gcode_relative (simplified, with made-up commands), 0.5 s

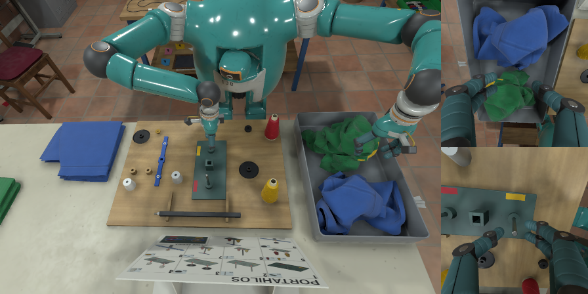R 368 -105 915, -3 -6 -100, -99 -15 4, 34, tips 0 -26 145, 12 25 147, -12 25 147. L 499 369 1037, 0 0 -100, 0 -100 0, 58, tips 0 38 145, 12 -37 147, -12 -37 147. Base. Camera 877 -9 1622, -56 -7 -83, -4 100 -6

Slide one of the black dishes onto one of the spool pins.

T1 G91 G1 X6.5 Y10.3 Z40.3 A0.0 B0.0 C2.1 S33.8
T2 G91 G1 X0.0 Y0.0 Z0.0 A0.0 B0.0 C0.0 S58.2
